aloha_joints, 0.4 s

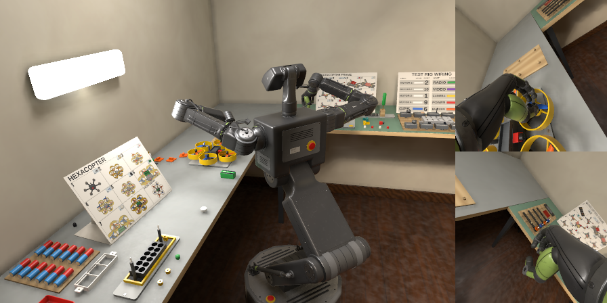R joints 93 86 -64 124 75 -93 54, 399 -394 1009, 1 0 -100, 94 -34 1, 11, tips 17 29 106, 18 65 108, 6 44 74, -10 40 66, -21 39 59. L joints 118 37 -123 122 -117 41 -115, 450 60 886, 5 -3 -100, -82 58 -6, 14, tips 15 -32 124, 24 -61 125, 6 -61 124, -10 -40 66, -21 -39 60. Torso joints 314. Base. Camera -1120 821 1590, 84 -38 -39, -44 -90 -8
[2.066, 0.648, -2.139, 2.124, -2.048, 0.716, -2.006, 0.15, 0.015, -0.032, 0.124, 0.024, -0.061, 0.125, 0.006, -0.061, 0.124, -0.010, -0.040, 0.066, -0.021, -0.039, 0.060, 1.615, 1.498, -1.114, 2.160, 1.306, -1.614, 0.944, 0.11, 0.017, 0.029, 0.106, 0.018, 0.065, 0.108, 0.006, 0.044, 0.074, -0.010, 0.040, 0.066, -0.021, 0.039, 0.059, 0.314, 0.000, 0.000, 0.000]

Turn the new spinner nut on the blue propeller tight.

[2.063, 0.660, -2.156, 2.065, -1.997, 0.676, -2.093, 0.15, 0.015, -0.032, 0.124, 0.024, -0.062, 0.125, 0.006, -0.062, 0.125, -0.010, -0.040, 0.065, -0.021, -0.039, 0.060, 1.614, 1.495, -1.114, 2.159, 1.304, -1.616, 0.945, 0.11, 0.017, 0.029, 0.106, 0.017, 0.065, 0.108, 0.006, 0.044, 0.073, -0.010, 0.040, 0.066, -0.021, 0.039, 0.059, 0.314, 0.000, 0.000, 0.000]
